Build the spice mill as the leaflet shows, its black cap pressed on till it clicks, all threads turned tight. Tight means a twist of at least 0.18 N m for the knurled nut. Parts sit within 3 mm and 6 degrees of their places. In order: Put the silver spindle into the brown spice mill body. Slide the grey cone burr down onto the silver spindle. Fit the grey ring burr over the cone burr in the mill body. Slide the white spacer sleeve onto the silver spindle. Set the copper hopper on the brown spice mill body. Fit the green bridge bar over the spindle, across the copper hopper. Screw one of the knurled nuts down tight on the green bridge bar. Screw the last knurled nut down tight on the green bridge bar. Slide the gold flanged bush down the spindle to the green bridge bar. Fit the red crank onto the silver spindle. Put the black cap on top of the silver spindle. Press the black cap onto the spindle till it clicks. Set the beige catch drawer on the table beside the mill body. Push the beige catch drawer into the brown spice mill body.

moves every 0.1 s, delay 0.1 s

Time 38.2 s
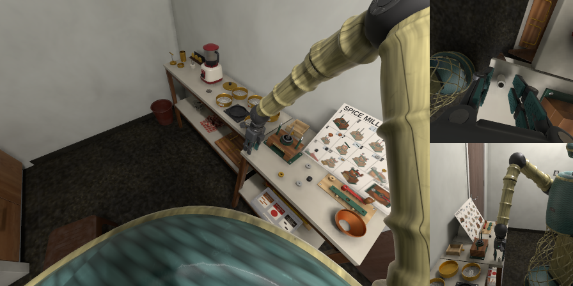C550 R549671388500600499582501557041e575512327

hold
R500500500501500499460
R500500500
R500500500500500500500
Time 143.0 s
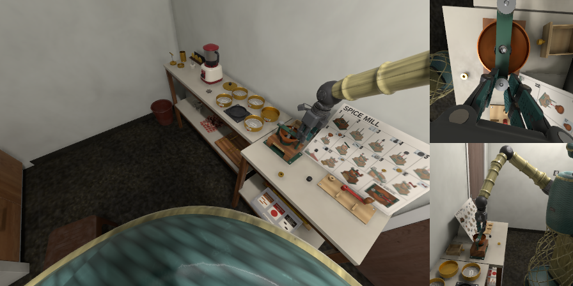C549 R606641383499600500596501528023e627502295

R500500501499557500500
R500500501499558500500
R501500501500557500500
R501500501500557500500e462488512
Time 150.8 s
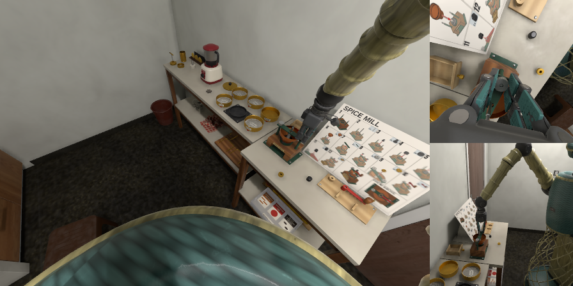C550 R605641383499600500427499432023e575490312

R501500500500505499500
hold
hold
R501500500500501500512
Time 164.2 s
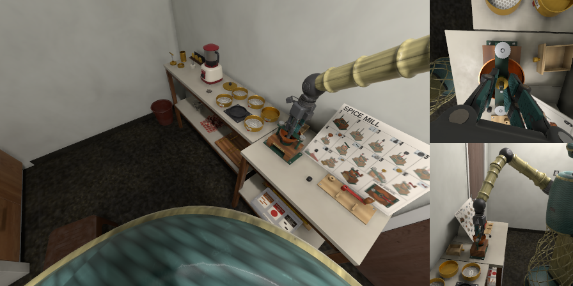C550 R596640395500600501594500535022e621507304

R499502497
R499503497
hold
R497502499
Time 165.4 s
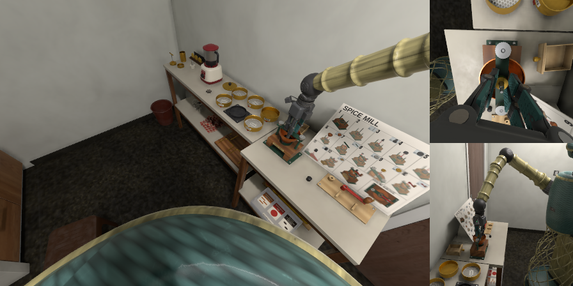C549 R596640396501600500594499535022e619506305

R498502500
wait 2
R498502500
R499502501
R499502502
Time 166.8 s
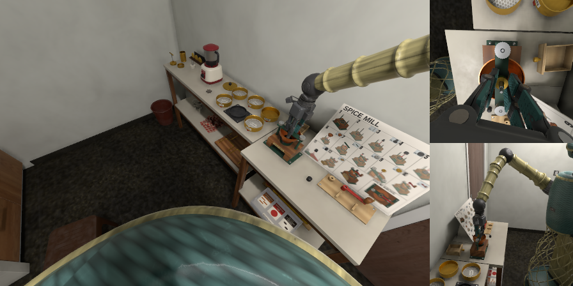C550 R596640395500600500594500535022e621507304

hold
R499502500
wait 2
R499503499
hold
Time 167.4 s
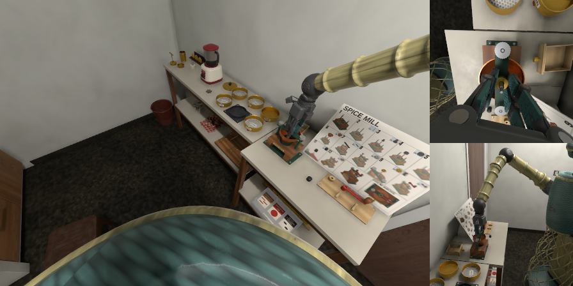C550 R596640395500600500594500535022e620506304

R499502499
R500502499
R500502498
R500503497
R500502496
R500503495
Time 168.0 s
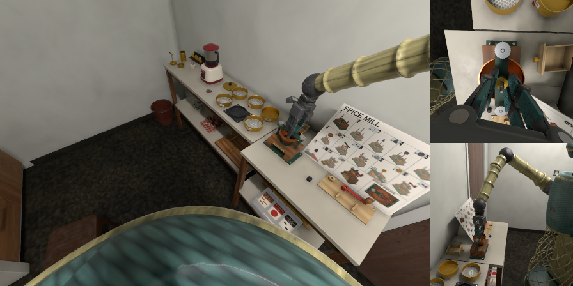C550 R596640395500600501594499535022e620506304

hold
R499503498
R499503499499500500500
R499502499500500500500
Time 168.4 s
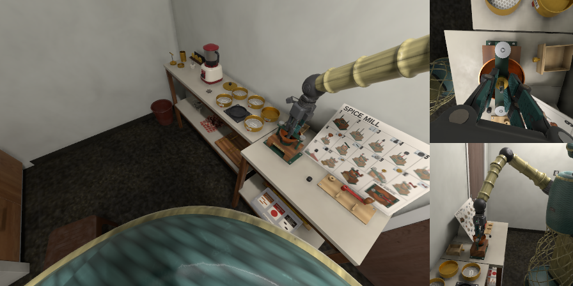C550 R596640395500600502594499535022e620506304

hold
hold
R499501497
R498500496
R498499496
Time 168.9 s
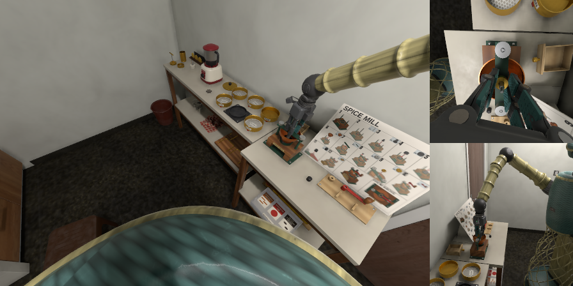C550 R596640395500600502594499535022e620505304

R497500495
R496501495
R496502495
R497503496
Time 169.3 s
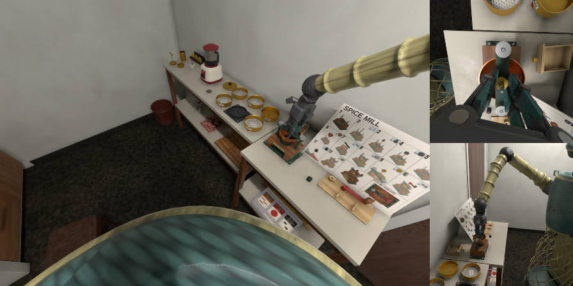C550 R596640394501600503594498535022e619504303

R498503497
R499503499
R500503501
R500502502
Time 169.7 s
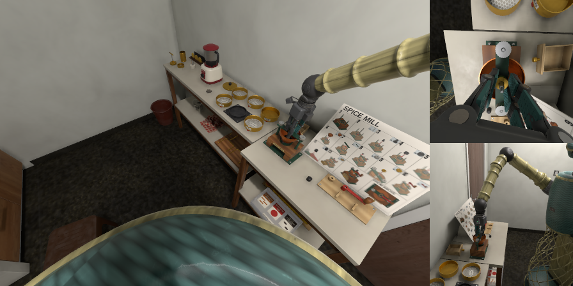C550 R596640395501600502594499535022e620505304

R501502502
hold
hold
R500502501501500500500
R500502500
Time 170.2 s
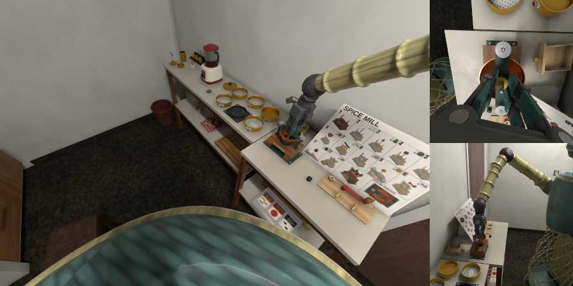C549 R596640395500600501594499535022e620506304

R499502501
R499502502
R498502502
R497502503
hold
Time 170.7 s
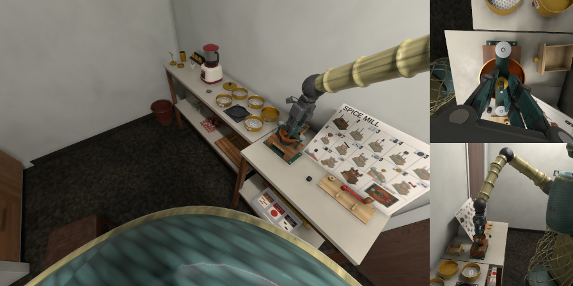C549 R596640395500600502594499535022e620506304

R496502504
R497502503
R498502501500500500500
R499502500499500500500
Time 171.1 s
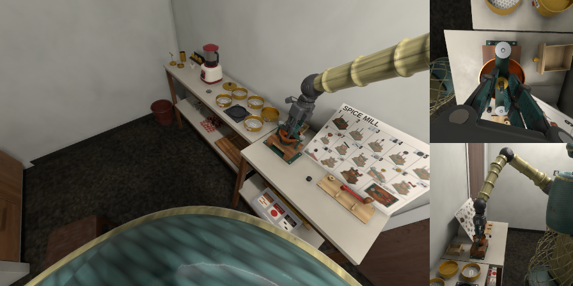C549 R596641396501600501594499535022e619506305

R499501500
R499500499
R500499499
hold
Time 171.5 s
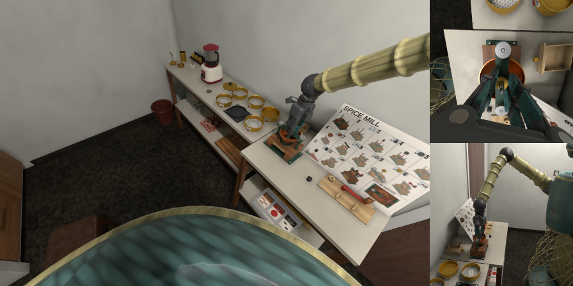C550 R596640395501600501594499535022e619505304

R500500499
R500501499500501500500
R500502499
R500503499
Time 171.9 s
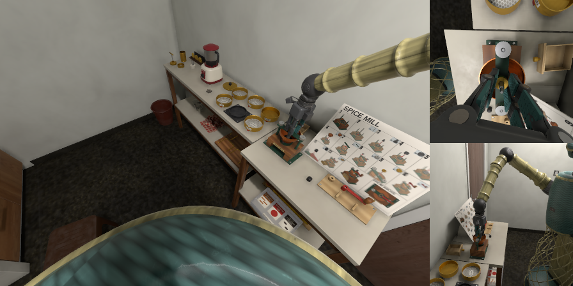C550 R596640395501600501594499534022e619505304

R500503500500500500500
R503503502499499500500
R504502503
R504502502
R505502502
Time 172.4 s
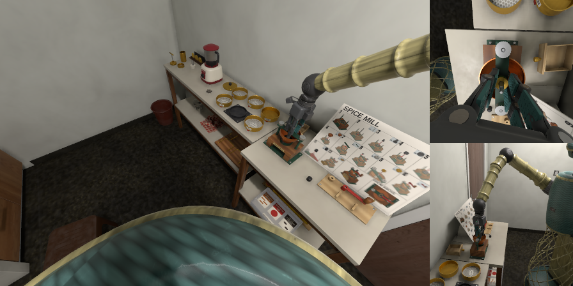C549 R596640395500600499594500535022e621507305

R503501501
R502499500
R500499499
R499500498
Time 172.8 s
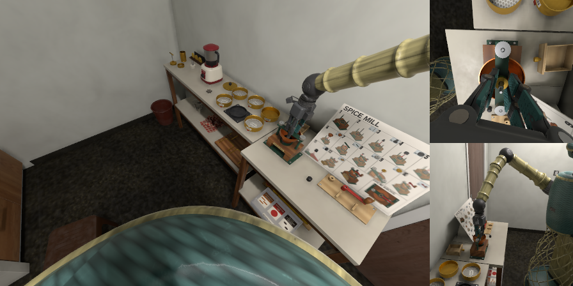C550 R596640395500600500594500535022e620506304

R499501498
R499503498
hold
R499503499
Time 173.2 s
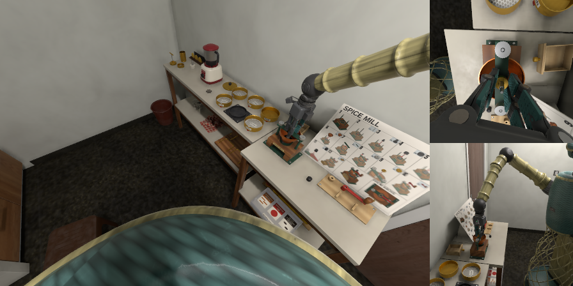C550 R596641395501600501594499535022e619506304

hold
R500503500
R500503501
hold
R500502500
R501502499
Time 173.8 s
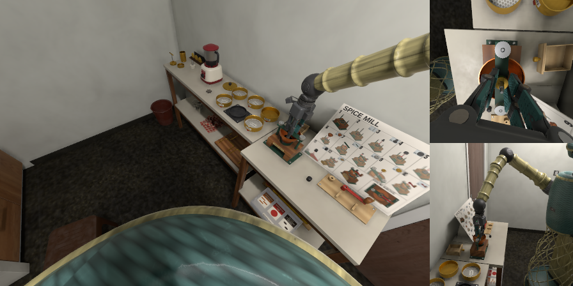C549 R596640395501600500594499535022e619506305

hold
R501503498
R501503497
R501502496
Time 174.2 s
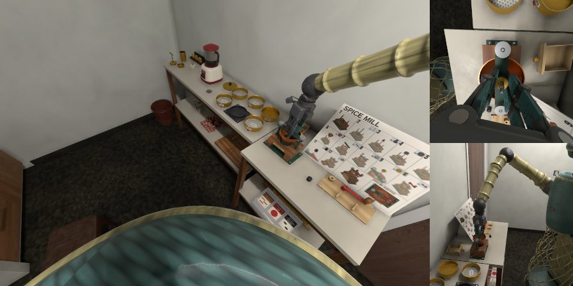C550 R596640395500600501594499535022e620506304

R501503495
R500503495
R500503496
R499502498
R499503499499501500500
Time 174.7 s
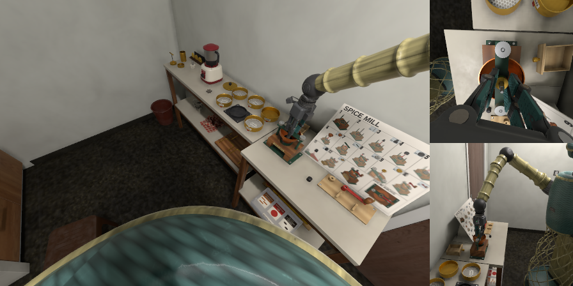C550 R596640395500600502594499535022e620505304

R500503501
R500503502499500500500
R500502502
R500502502500499500500
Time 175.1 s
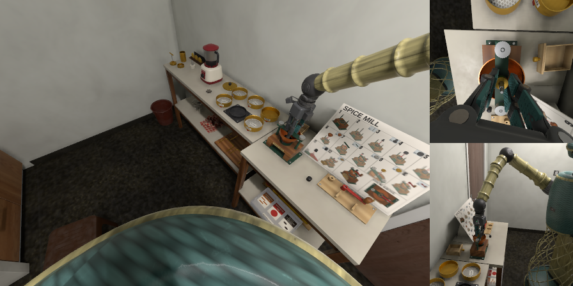C549 R596641395500600500594500535022e619506305

hold
R500502501
R499503501
R498502501
R498502502
R497503503
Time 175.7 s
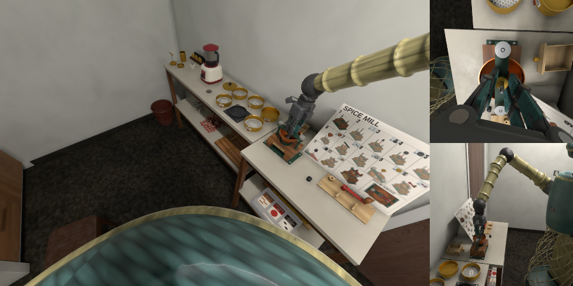C549 R596641395500600500594500535022e619506305

hold
R497502502501500500500
R498501501501501500500
R499499500
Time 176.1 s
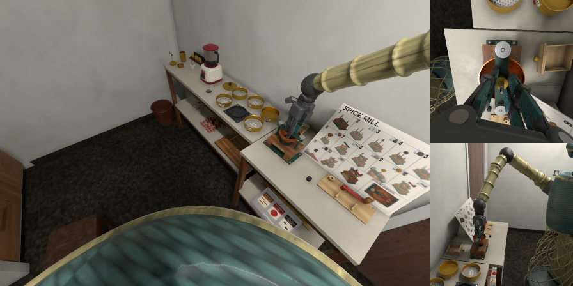C549 R596641395501600500594499535022e618506305

R500498500
R501499499
R501501499
R501502499
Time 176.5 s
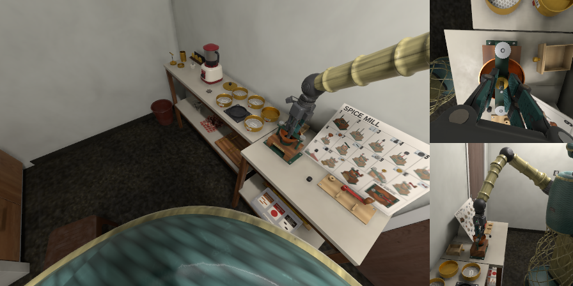C550 R596640395501600501594499535022e619505304

R500504499
hold
R500503499
R500503500
hold
R500502499500501500500
hold
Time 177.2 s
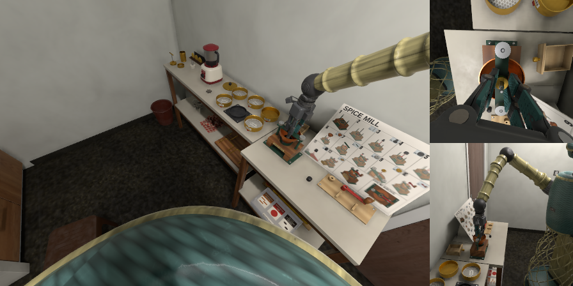C549 R596640395501600501594499535022e619505305

R501502500499499500500
R500503500499497500500
R500502499500497500500
R500502499500500500500
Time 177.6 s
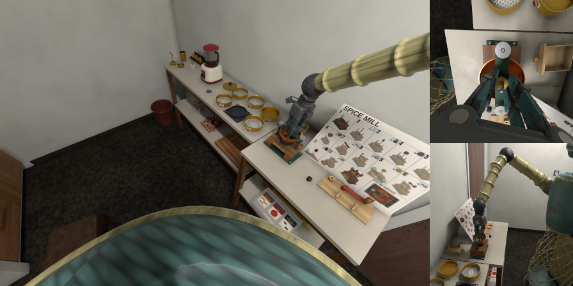C550 R596640395500600500593500536022e619506305

R501502500499503500500
R500503500
R500503500500502499500
hold
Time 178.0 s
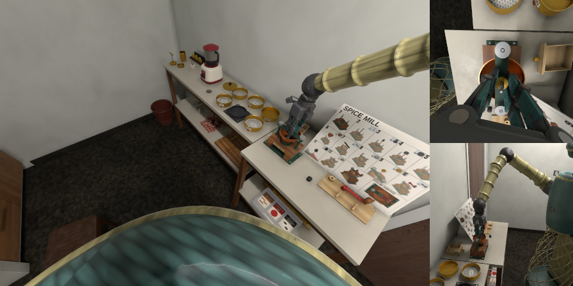C550 R596640395500600500594500535022e619506305

hold
R500500500500500500512
hold
hold
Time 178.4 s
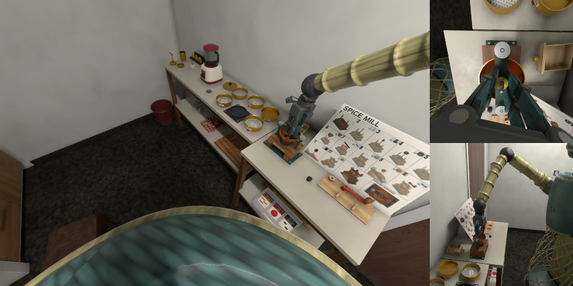C550 R596640395501600501594499534024e618505305

hold
hold
R500496500500499500500
R501490499500498500500
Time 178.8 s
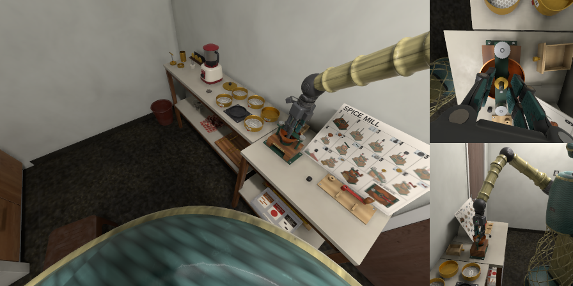C550 R596640395501600501594499534034e618505305

R503480497500497500500
R506473493500498500497
R513477485500498500500
R521486476500498500500
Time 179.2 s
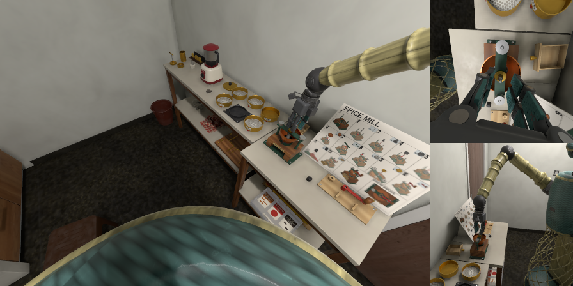C550 R598633394501600501593499537032e620501300

R530498468499497500500e526494472
R536506462499496500500
R538510459500495501500
R539510458500495500500
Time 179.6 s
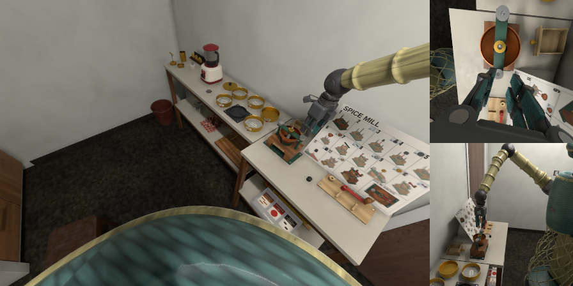C550 R610631381501600501591499541031e630497288

R538510458499495500500e529501466
R538510458499494500500e530504464
R539510458499494500500e527504463
R539511457499495500500e526505462
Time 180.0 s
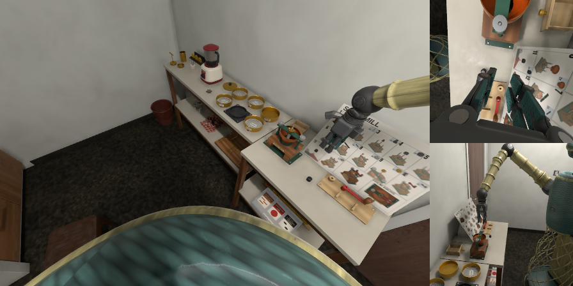C550 R628635362500600501587500549031e643497272

R538510459500495500500e524506462
R537511460500495500500e522507464
R531517466499496499500e519510473
R524524474499496499500e516514485
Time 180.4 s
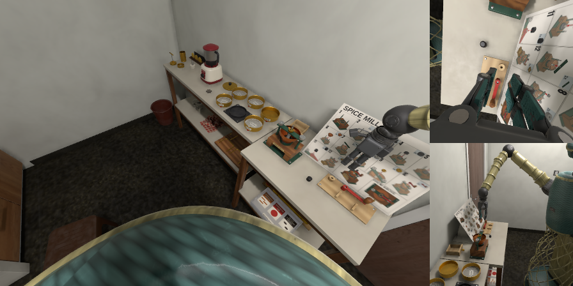C550 R645640344499600501583500555031e654500255

R514535485499497500500
R507542493500497500500
R502541497
R499534499500498499500e502517519
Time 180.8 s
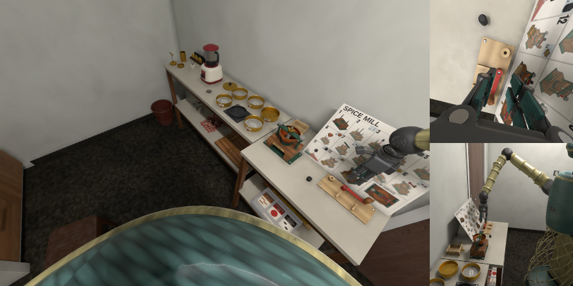C550 R652654336499600500580501560031e660508254

R499522500
R499512500500500500500
R499505500
hold
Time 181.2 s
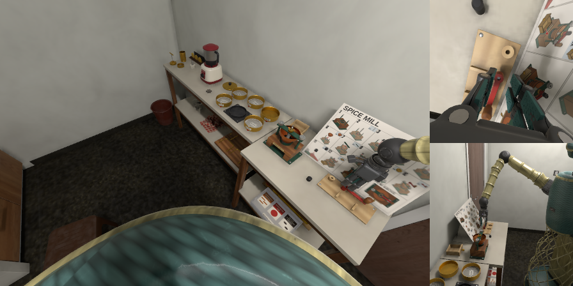C550 R652665336500600500579500561031e660514260

hold
hold
hold
R499503500500501500500
R498506499500502500500
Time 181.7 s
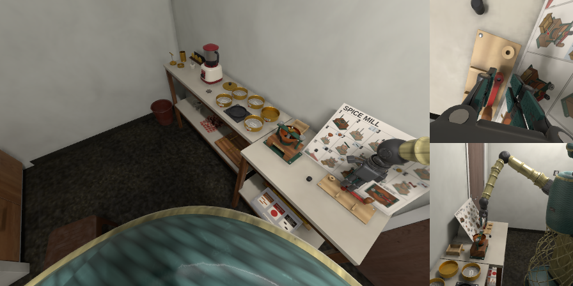C550 R652666336500600500579500561031e660514261

R498512498500502499500
R498516498500502499500
R498514499500502500500
R500508499
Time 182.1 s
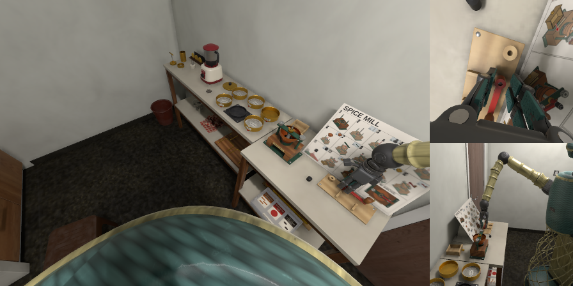C550 R652672335500600500581500558031e659515265

R500504499
hold
hold
R499499500500500500469
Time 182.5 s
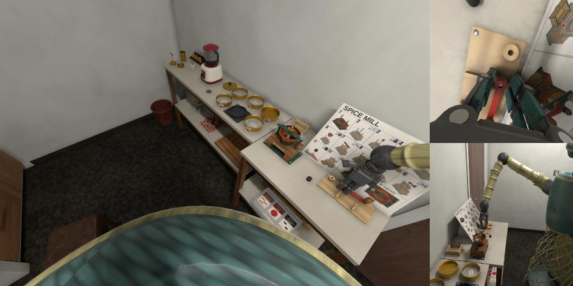C550 R652673335500600500582500558031e659517266

hold
hold
hold
hold
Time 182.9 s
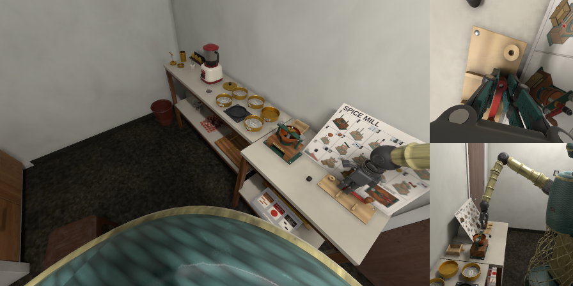C550 R651673335500600500582500558018e659517266

hold
R500494501
R500487501
R499477502e500488487
R497467504e498483483
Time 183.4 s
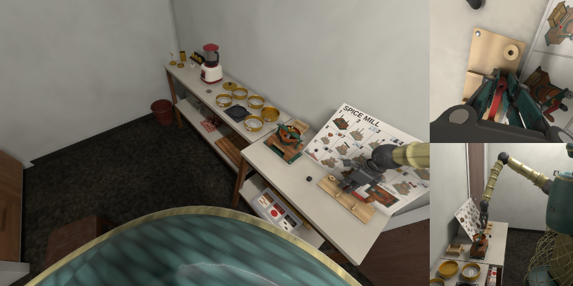C550 R651671335500600499582501558018e659515264

R490459511e493479488
R481458519e489479497
R472463530499499500500e484482511
R466471537e481487522
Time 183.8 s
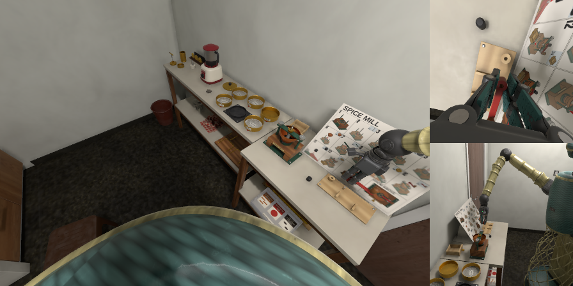C549 R647655340500600500582500558018e657507260

R463475541500499500500e479490526
R463475541e478491527
R463475540500499500500e478493526
R463475540e478494526
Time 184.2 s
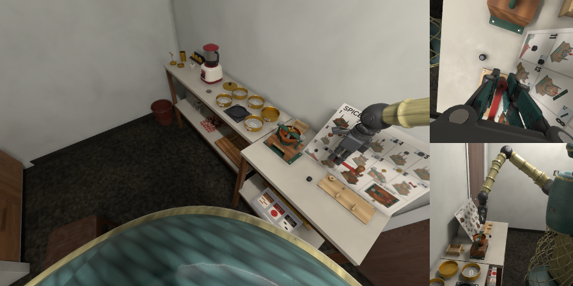C550 R632643356500600500581500559018e647502270

R463475541500499500500e477495526
R464475541e477496525
R463475541501499500500e476497525
R464475540501498500500e476497525
